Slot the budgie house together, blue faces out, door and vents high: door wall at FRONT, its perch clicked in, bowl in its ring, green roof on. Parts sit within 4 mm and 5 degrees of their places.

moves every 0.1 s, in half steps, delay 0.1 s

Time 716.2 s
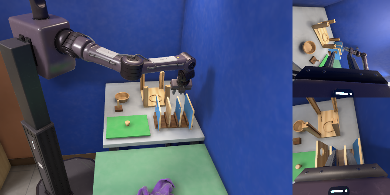C533 R550678533494586550600502509034e486605471 L433645595595529485525406475040e298657601

R505528487
R497518497
R496504499500500498500
hold
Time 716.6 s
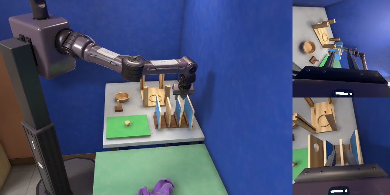C533 R553684530496588547600500507034e487607472 L433645595595529485525406475040e298657601

hold
hold
hold
R497514503
R497532503
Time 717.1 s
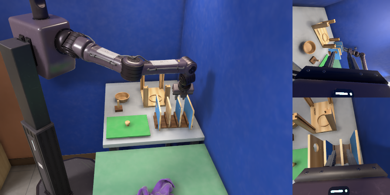C533 R553684530497588547600500507034e487608472 L433645595595529485525406475040e298657601

R497542503
R496542501
R496536499
R496528499
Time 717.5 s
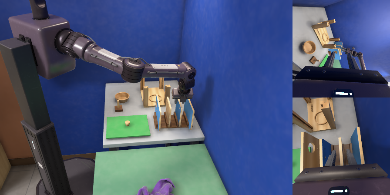C533 R553692531497588547600500507034e487611475 L433645595595529485525406475040e298657601

R496514499
hold
hold
R496498501500500500466
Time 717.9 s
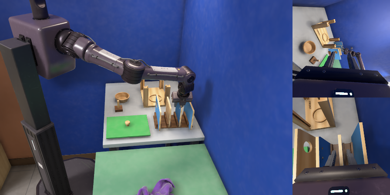C533 R553697531497588547600500507034e487613476 L433645595595529485525406475040e298657601

R496498501
hold
hold
hold
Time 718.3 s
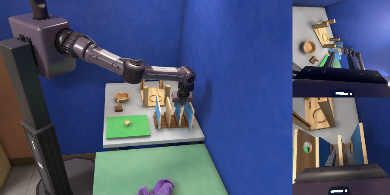C533 R553697531496588547600500507021e487613476 L433645595595529485525406475040e298657601

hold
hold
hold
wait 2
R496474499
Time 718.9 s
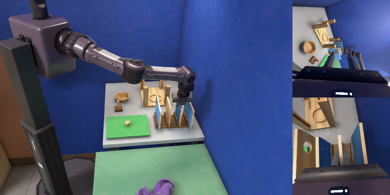C533 R553697531497588547600500507009e487613476 L433645595595529485525406475040e298657601

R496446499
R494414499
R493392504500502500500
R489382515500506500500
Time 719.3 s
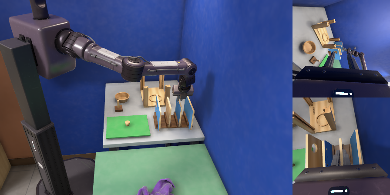C533 R553679531497588547600500506005e487606471 L433645595595529485525406475040e298657601

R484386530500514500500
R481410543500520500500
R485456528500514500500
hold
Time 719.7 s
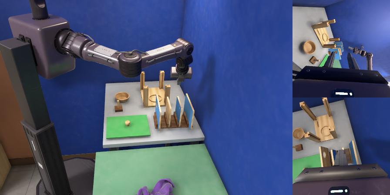C533 R550661538503588547600500495000e485600468 L433645595595529485525406475040e298657601

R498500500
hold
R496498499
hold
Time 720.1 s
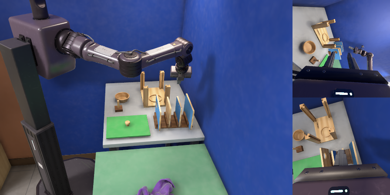C533 R551661538502588547600500495000e485600468 L433645595595529485525406475040e298657601

hold
R497512495500496500534
R501530485500494500500
R503552477500490498500
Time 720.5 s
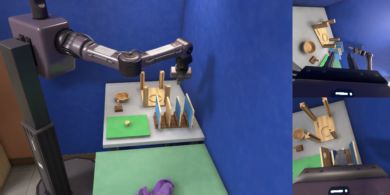C533 R551665537501588547600500497000e485601468 L433645595595529485525406475040e298657601

R504566472500486498500
R503566477500488500500
R501558484502492500500
R498544490502496498500
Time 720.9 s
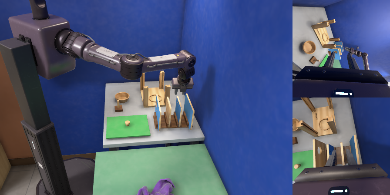C533 R552679532497588547600500506034e486605471 L433645595595529485525406475040e298657601

R497528495500498498500
R495512497
hold
hold
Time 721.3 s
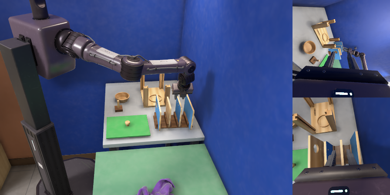C533 R552684531497588547600499507034e486606471 L433645595595529485525406475040e298657601

hold
R496514501
R498532502
R498542500
R498542500
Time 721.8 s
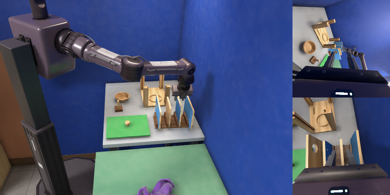C533 R553687532497588547600499507034e487608472 L433645595595529485525406475040e298657601

R496536499
R496526499500500500500
R496514499
hold
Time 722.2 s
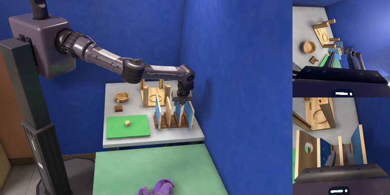C533 R553696532497588547600500507034e487612475 L433645595595529485525406475040e298657601

hold
R496498499500500500466
hold
hold
R496496501
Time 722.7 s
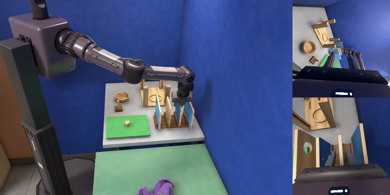C533 R553697532497588547600500507027e487612475 L433645595595529485525406475040e298657601

hold
hold
hold
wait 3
R496474499
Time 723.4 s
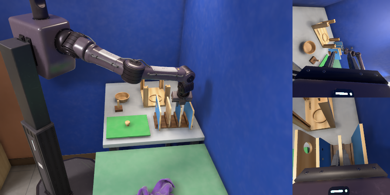C533 R553696532497588547600500507009e487612475 L433645595595529485525406475040e298657601

R496448499
R496416501
R493390504500502500500
R488380513500508500500
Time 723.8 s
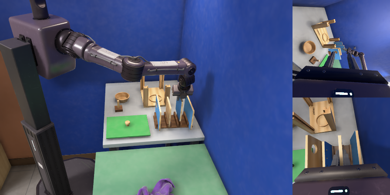C533 R553680532497588547600500506009e487605471 L433645595595529485525406475040e298657601

R485384528500514500500
R478400552500524500500
R471416574500534500500
R464442591500542500500
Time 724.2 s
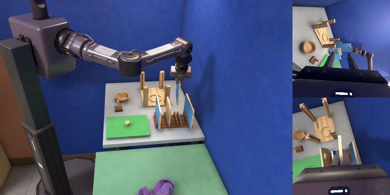C533 R549657543506589546599499488009e485599467 L433645595595529485525406475040e298657601

R461466603502548500500
R458486609502552500500
R458494609500552500500
R457500607500552500500e531536586
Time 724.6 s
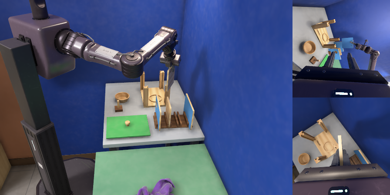C533 R540653567523588541588499452009e489606476 L433645595595529485525406475040e298657601

R459502607500554500500e531512596
R457498607502554500500e529494615
R455498604500552500500e522478624
R456500599500550500500e513454630
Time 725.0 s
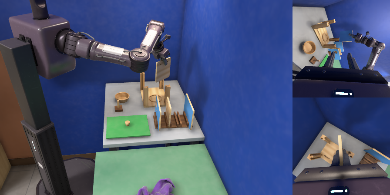C533 R532654588536588530565500424009e494607493 L433645595595529485525406475040e298657601

R457498597500550500500e502432635
R460498592500548500500e485424638 Le502500500
R463498588500546500500e463428641
R466500573502540498500e455448622 Le506504507
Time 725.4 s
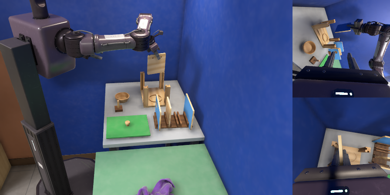C533 R523655612544589513529499404009e491590530 L433645595595529485525406475040e298657601

R473502555502530498500e453464598
R481512535500518500500e461478568
R491520514500510500500e476498540
R497516503e488502521
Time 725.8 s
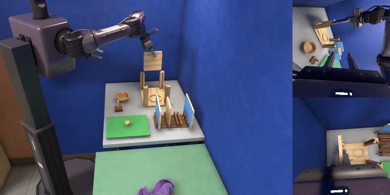C533 R519657622547588505513499401009e483585545 L432645596595529485525406475040e298657601

hold
hold
R498498498
hold
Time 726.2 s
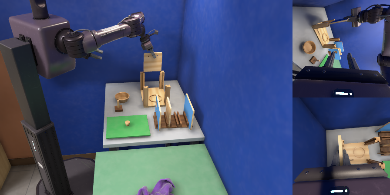C533 R519658622547588506513499401009e483584546 L433645595595529485525406475040e298657601

R496504499502502500500
R495510497
R497514497e497502503
R499518496e495502507
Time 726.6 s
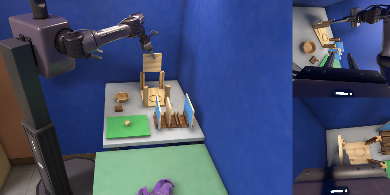C533 R518660622547588506512500401009e483585546 L433645595595529485525406475040e298657601

R498526498
R498540498
R498558498
R498576498
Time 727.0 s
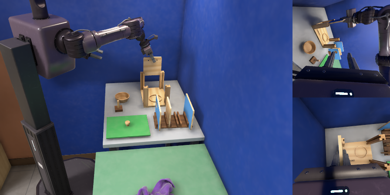C533 R518668622547588506512500401009e483587546 L433645595595529485525406475040e298657601

R498584498
R498584498
R498572498
R498556498
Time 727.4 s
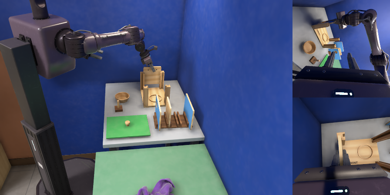C533 R518687622547588506512500401009e482597549 L433645595595529485525406475040e298657601

R498538498
R498524498502500500523
R498512498
hold
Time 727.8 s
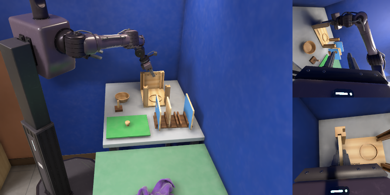C533 R518695622547588506512501401010e480603550 L433645595595529485525406475040e298657601

R500502498500500500500
hold
hold
R497496497
hold
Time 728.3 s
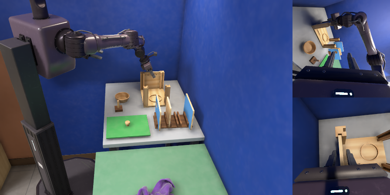C533 R518696622547588506512500401032e480603550 L433645595595529485525406475040e298657601

hold
hold
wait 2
R499500496
R501500496
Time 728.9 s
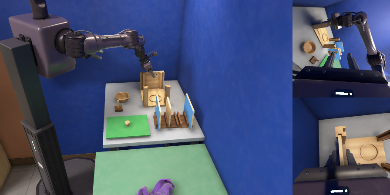C533 R518696622547588506512501401032e480603550 L433645595595529485525406475040e298657601

hold
R499498496
hold
R498496498
R498478498
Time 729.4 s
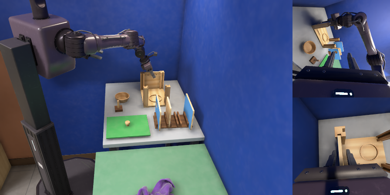C533 R519696622547588506512500401032e481603550 L433645595595529485525406475040e298657601

R499454496
R500432480498492502500
R499418457497482505503
R502436424495468507500e549448406
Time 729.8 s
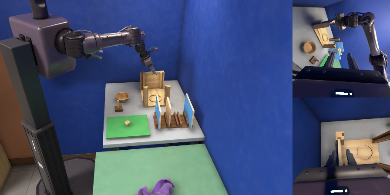C533 R519684619546589508517500401032e484598546 L433645596595529485525406475040e298657601

R504470393494454509500
R505494378492446512500
R503500379494444511500
R501502379498442509500
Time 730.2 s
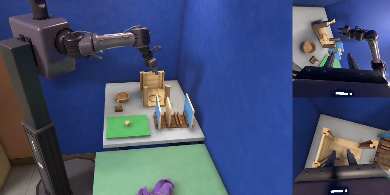C533 R520678596535592518550498414035e494589518 L433645595595529485525406475040e298657601

R499500382499442506500
R499498382501444504500
R499498382503444503500
R499498382504442501500
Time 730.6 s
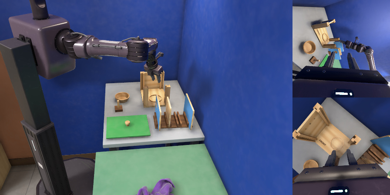C533 R521678570520593531582501443035e492591483 L433645595595529485525406475040e298657601

R501498381506442499500
R502498385508446498500
R501500389510448498500
R500506404509454496500e451524451
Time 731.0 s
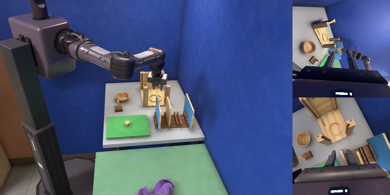C533 R521678544506591541598502482035e478598457 L433645595595529485525406475040e298657601

R499514420507462496500e467516470
R500522451505476497500
R497528476502490500500
R497518495500496500500
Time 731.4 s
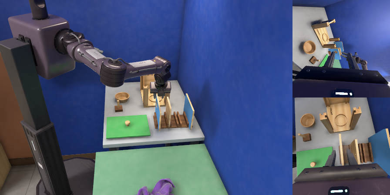C533 R522682529497588547600500506035e470601449 L433645595595529485525406475040e298657601

R498506500
hold
hold
hold
hold
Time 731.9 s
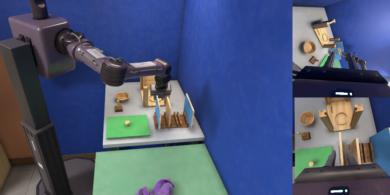C533 R522684529496588547600500507035e470601449 L433645595595529485525406475040e298657601

hold
R497498503
hold
hold
